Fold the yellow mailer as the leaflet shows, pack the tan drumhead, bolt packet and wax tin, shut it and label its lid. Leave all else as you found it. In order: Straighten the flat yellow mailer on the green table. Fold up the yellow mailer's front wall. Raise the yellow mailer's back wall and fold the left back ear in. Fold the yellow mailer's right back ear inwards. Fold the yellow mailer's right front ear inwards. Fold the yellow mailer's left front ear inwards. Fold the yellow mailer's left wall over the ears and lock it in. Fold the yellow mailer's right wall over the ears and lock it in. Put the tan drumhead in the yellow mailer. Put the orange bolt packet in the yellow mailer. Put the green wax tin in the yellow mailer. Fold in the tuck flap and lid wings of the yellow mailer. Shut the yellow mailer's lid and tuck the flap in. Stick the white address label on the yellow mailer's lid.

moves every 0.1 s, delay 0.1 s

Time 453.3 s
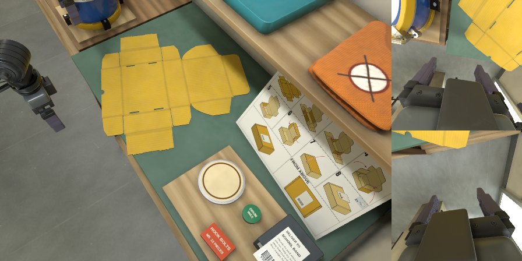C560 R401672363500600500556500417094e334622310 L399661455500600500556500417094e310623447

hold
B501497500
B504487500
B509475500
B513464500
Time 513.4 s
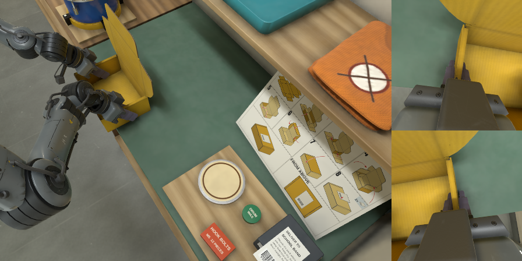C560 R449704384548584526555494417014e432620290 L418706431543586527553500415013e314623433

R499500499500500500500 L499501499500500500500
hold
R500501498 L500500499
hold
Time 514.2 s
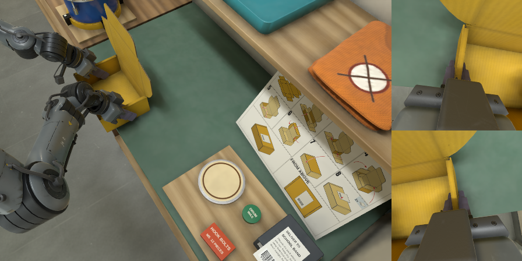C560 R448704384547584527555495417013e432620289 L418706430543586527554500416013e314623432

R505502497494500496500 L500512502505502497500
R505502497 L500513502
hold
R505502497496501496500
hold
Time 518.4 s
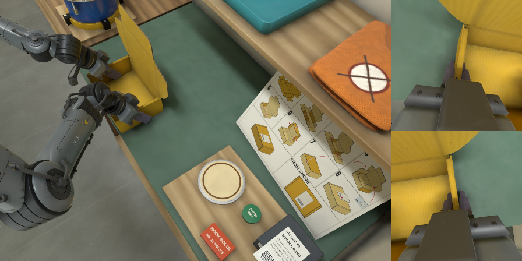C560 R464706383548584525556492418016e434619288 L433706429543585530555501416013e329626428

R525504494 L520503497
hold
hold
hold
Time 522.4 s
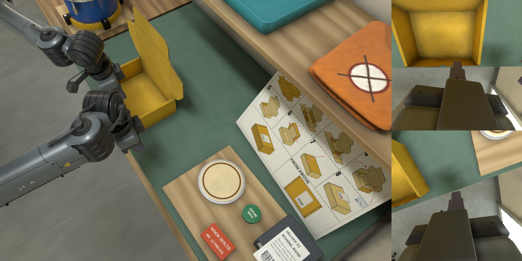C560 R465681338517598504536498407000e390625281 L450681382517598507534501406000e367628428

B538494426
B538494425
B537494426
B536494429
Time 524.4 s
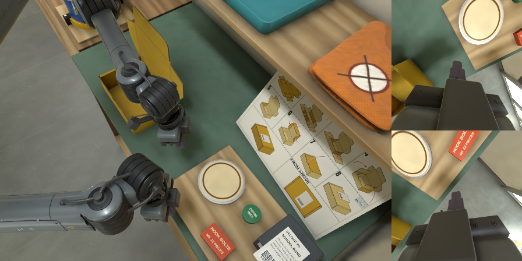C560 R490683299517599497491498400000e397627284 L495683345517599499489500401000e435628420

R544509508501497501500 L537510508500496501500
R542513506501497501500 L535513506500496501500
R541517506501497501500 L535517507500496501500
R540521506501497501500 L534521507500496501500
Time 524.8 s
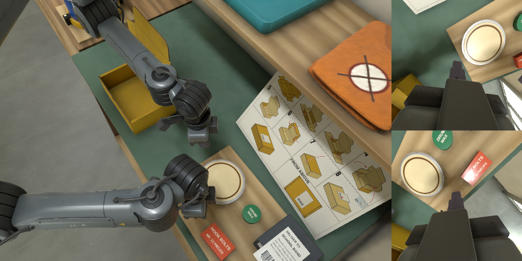C560 R509689302515599499495499400000e417628284 L512689348514599500495500400000e439627411

R535522506501497501500 L530524506500497501500
R520514503500498500500 L518515503
R505505500
R498502500
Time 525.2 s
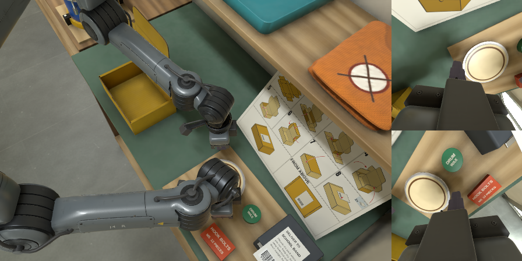C560 R519695304514599499498500400000e429625281 L520695350513599500498500400000e443626405

hold
hold
hold
R500514502 L501514500500499499500
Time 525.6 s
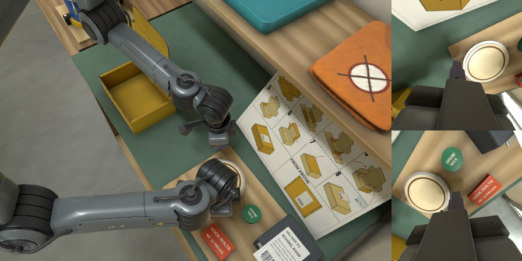C560 R519695304514599500498500400000e429625281 L520695350514599500498500400000e443626405

R501526504 L502527500
R501525503 L502526499
R501518502 L501518497
R500510504 L500510496
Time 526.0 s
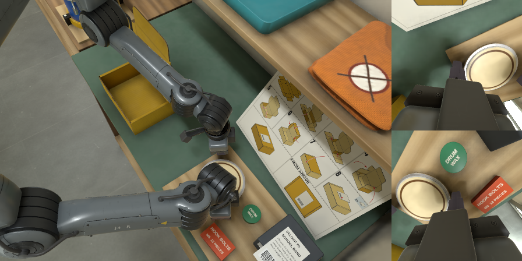C560 R520706305514599499498500400000e432624279 L521706349514599500499500400000e444625402

R500502508 L499503493
R500500510 L500500491
R500500508 L500499492
R500500504 L500499495
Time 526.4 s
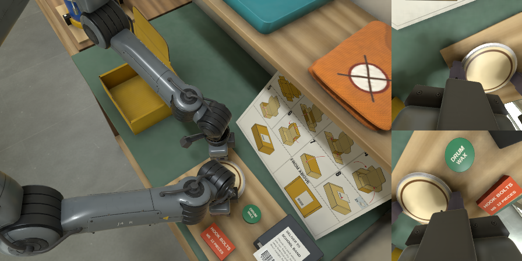C560 R520706308514599499498499400000e433624280 L521706347514599501499501400000e445624400

R500500504501499500500
hold
hold
R500483505 L499483496
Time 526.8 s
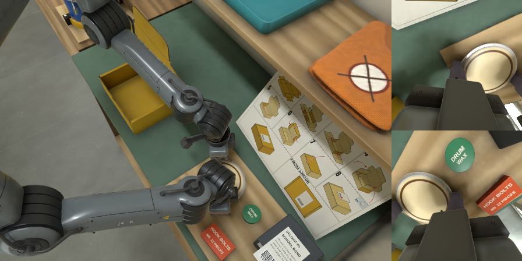C560 R520706308514599499499499400000e433624280 L521706347514599501500501400000e446624400

R499468506 L498467496
R495466509 L493465500498500500500
R488471513502498500500 L485471504498499500500
R480478519502495500500 L472478510499496500500
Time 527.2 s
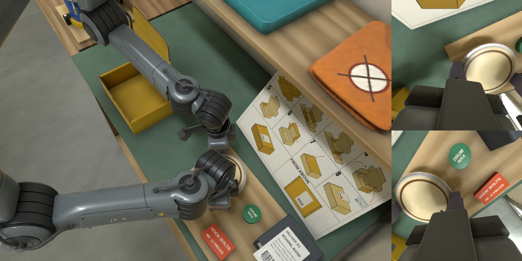C560 R516692310514599499501499400000e427626284 L516692349515599501502501400000e442626406

R473484525501492500500 L462483515499493500500
R468488529501491500500 L456487519499492501500
R466490531502491500500 L454489521498492500500
R466490531502491500500 L454490521498492500500
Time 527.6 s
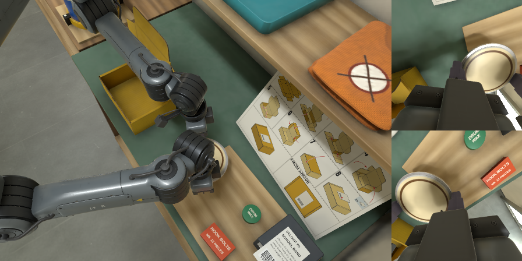C560 R504687320514599501512499401000e416628287 L500687358515599503513501401000e432628423

R466491532501490500500 L454491521499492501500
R467492534501490500500 L456492522499492500500
R469493536502491500500 L458492524499492500500
R470495539502491501500 L460493526498492500500
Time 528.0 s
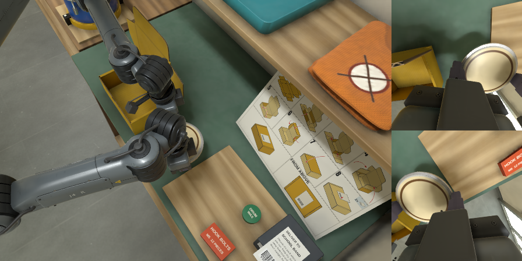C560 R490684332514599502526498403000e408628287 L481684370514599505526501404000e427625442

R472495541502490501500 L461494528498491500500
R474497543502490500500 L464495530499491500500
R476498545502490500500 L466497531499491500500
R477498546502490500500 L468498532498491500500
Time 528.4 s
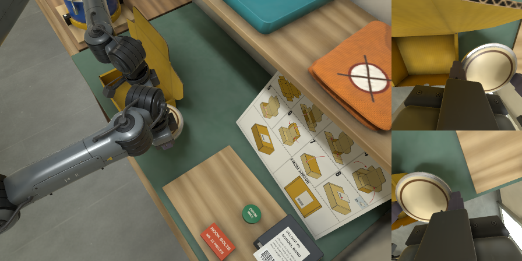C560 R479682349513599504539498408000e409628288 L465683385513599507540501408000e423617460

R478499549502490500500 L468499534498491500500
R478500550502490501500 L469499535499491500500
R479500549502490501500 L472499534499491500500
R480501547502492500500e518499520 L475500533498493500500e447472516
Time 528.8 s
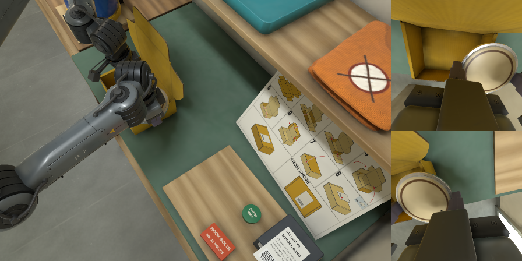C560 R471683369512599505552498415000e415628293 L451683402512599509553501415000e411606473

R480502544502495500500e518498520 L478501531498495500500e442467513
R481502542502497501500e515497520 L483501531e442465505
R482503539 L486502530499500499500e447467498
R487502526 L491502518e468479497
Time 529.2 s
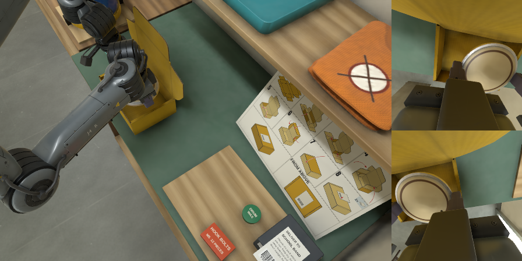C560 R463684386511599506557499418000e423627301 L441684418511599509557502418000e387591476

R494500512 L499500504
hold
hold
hold
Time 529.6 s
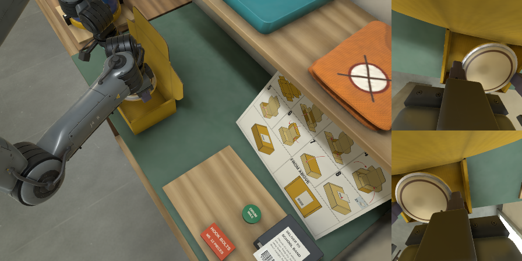C560 R463685387512599506556498417000e424627302 L441685419511599509557501418000e385589476

hold
hold
R498511505 L502511497
R498523506 L502523498
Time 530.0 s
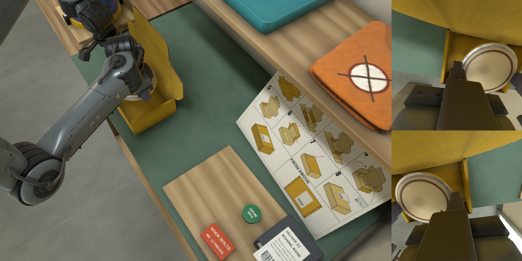C560 R463687387511599506556499417000e425627302 L441687419511599509557502418000e384590475

R498529505 L503530497
R497532505 L503532497
R498531505 L503531497
R499528505 L503528497
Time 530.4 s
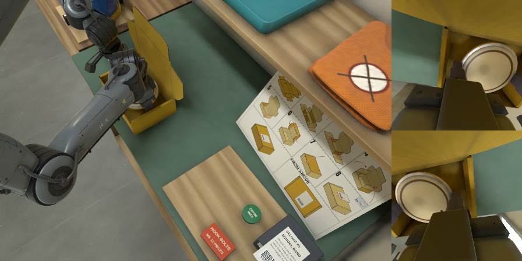C560 R463701387512599506556499417000e432625302 L441701420511599509557501418000e383596468

R500521506 L504521497e504511493
R501514506 L505514499e504507496
R501506504502500500500 L503506500e501502499
R501501501 L500501501
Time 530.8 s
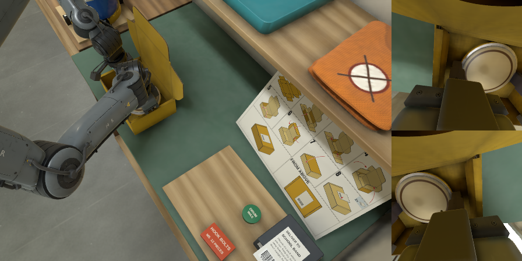C560 R464708388512599507557499418000e435624303 L442708420511599509557501418000e384600466

R501500498 L498500502
R502497496 L497497504
R502484496 L498484503
R500469499 L498470500
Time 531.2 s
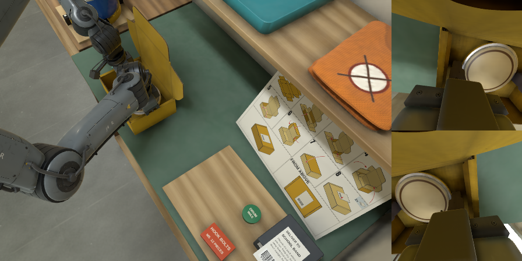C560 R465705387512599508557500418000e434625301 L441705421512599508557500418000e383597468

R498463500 L498463499
R498463499 L498462500
R498464498 L498463499e502481516
R499466499 L499466499e504483516
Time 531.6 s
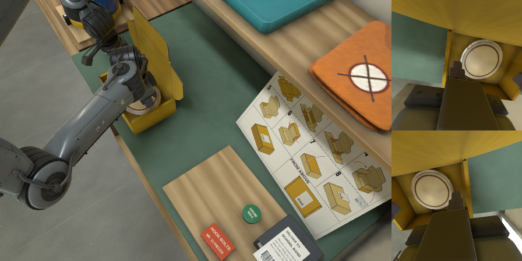C560 R464686386511599508557500418000e426627300 L440686421512599508557500418000e382588474

R500479500 L500480500e503491509
L500494500
R500500499
hold
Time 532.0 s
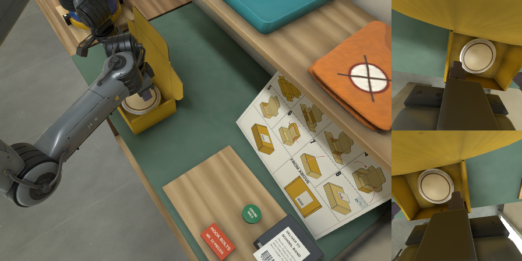C560 R464683386512599508557500417000e423627302 L440683421512599508557500418000e382586477

R500500499501501500530
R504500492505507497500
R508500484510513494540
R512500477513515493540
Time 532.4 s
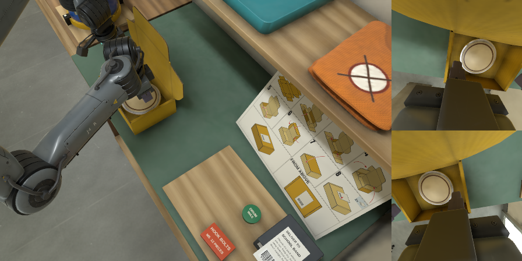C560 R466683383517597514548504412000e425627293 L440683421512599508557500418000e382586477

R513500476513515493540
R514500473510515494540e523486451
R516500469508514495540
R519500465506514497538
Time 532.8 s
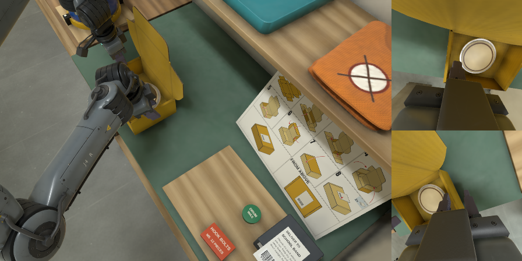C560 R472682370531592524527515405049e434622270 L440683421512599508557500418000e382586477

R520500462504513498526
R521500460503513498500
R522501457503513498500e497486468
R523502456503513498500
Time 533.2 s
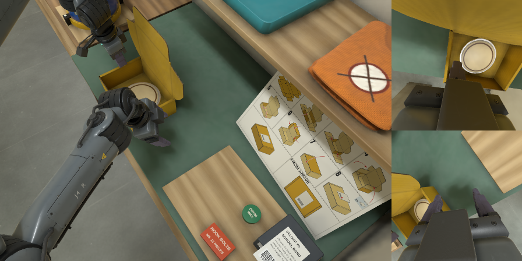C560 R481683352538590522508521402075e432616256 L440683421512599508557500418000e382586477

R524502455503513498503
R523504456502514499500
R523505457501515501500e490493486
R522506459499516505500e490499495
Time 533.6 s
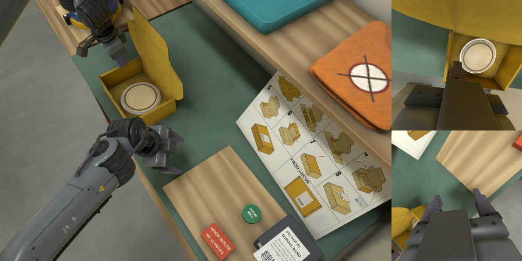C560 R491684333543589516487524404078e427612247 L440683421512599508557500418000e382586477

R521506459498517507500
R519507460497517508500
R519508460497517509500
R521509459497517509500
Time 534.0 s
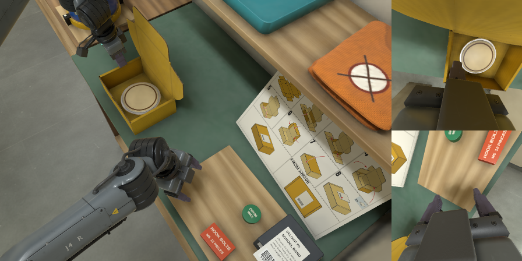C560 R500687314535594503460517410078e422616251 L440683421512599508557500418000e382586477

R521509458497517509500e505511521
R520509458498517509500
R521508458497517509500
R520509460497517508500
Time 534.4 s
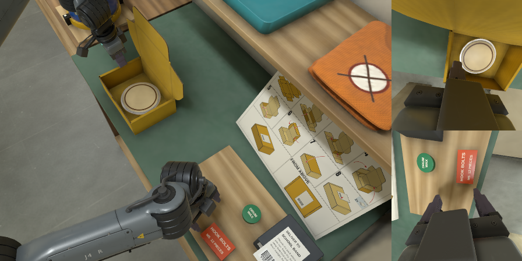C560 R509691295520598492436507424078e426620261 L440683421512599508557500418000e383586477

R520508463498516507500
R512504477498510505500
R504500493499503502500
hold
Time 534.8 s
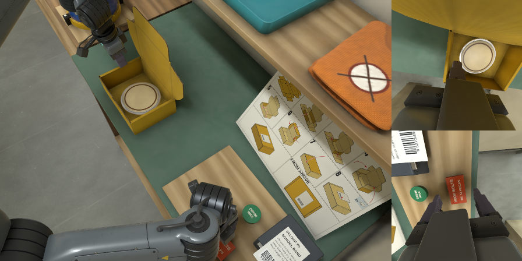C560 R515694285511599487424500435078e432620265 L441683421512599508557500418000e383586477

hold
hold
hold
hold
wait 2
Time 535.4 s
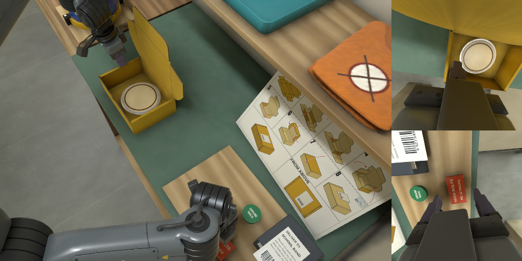C560 R515693285511599487424500435078e432620265 L440683421512599508557500418000e382586477

R501500500
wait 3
R501515501500501500500
R502529501
R501529500499501500500
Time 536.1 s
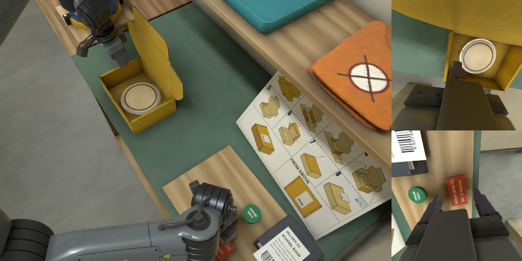C560 R516702285511599487424500435078e434619264 L440683421512599508557500418000e382586477

R500522500
R500512500
hold
hold
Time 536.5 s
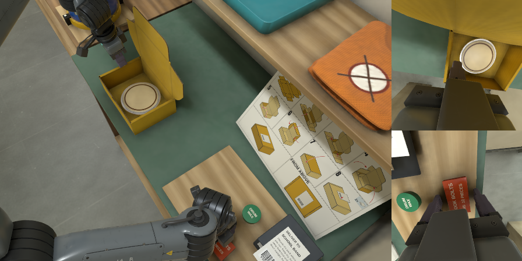C560 R516706285511598486423500436078e436619264 L440683421512599508557500418000e382586477

R500500500500500500467
hold
hold
hold
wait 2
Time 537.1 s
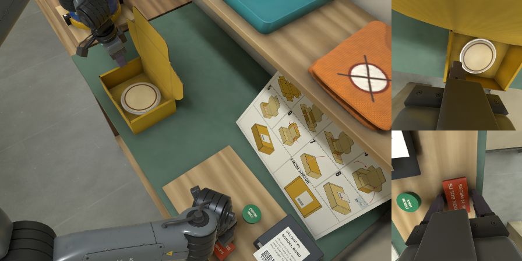C560 R516706285511598486423499436054e436619264 L440683421512599508557500418000e382586477

hold
hold
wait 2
R499480501e497500498
R498461502501499499500
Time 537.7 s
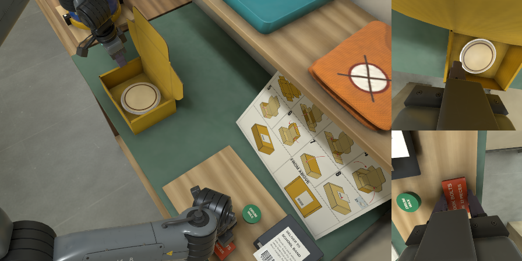C560 R515703286511598486423500436050e435619263 L440683421512599508557500418000e382586477

R493459504502496499500
R485467510502493498500
R477476515503488495500
R472482518505483493500
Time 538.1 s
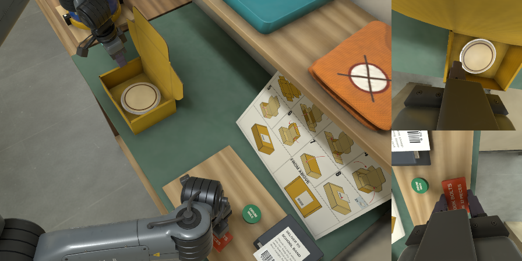C560 R508687291519598493434508425050e425622264 L440683421512599508557500418000e382586477

R468485520506481493500
R467485523506480493500
R466486524507480493500
R468487522506482494500
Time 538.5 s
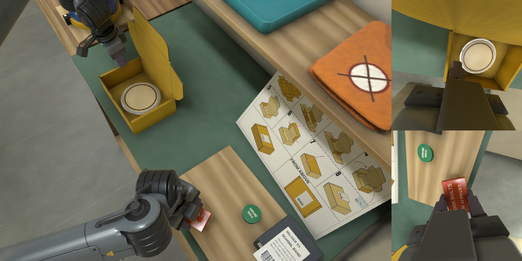C560 R495681300528596508458520412050e409618253 L440683421512599508557500418000e382586477

R480492513504489496500e483489482
R494497505
hold
hold
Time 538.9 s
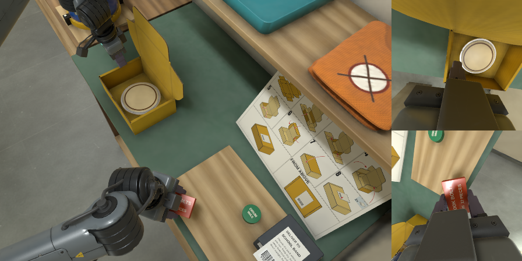C560 R490679303531594514467524409050e405615248 L440683421512599508557500418000e382586477

hold
hold
R501500499
hold
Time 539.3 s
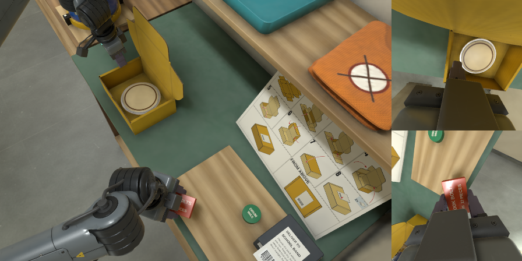C560 R490679303530594514467524409050e405615248 L440683421512599508557500418000e382586477

R500500499
R500500499
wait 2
B499500503
B496501511
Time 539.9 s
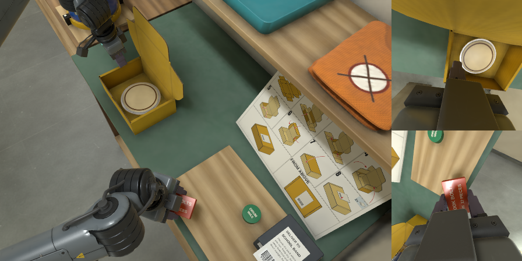C560 R490679303530594514468524409050e405615248 L440683421512599508557500418000e382586477

B491502523
B486503535
B482504545
B479505554
